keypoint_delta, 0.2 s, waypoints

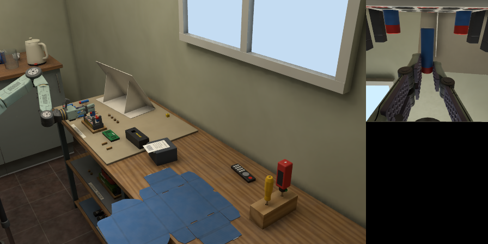R -554 844 1881, 82 0 57, -57 1 82, 17. Base. Camera 980, -1 45 89, 100 3 0

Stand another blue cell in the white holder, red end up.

R500518500496500506504500494 B500500500
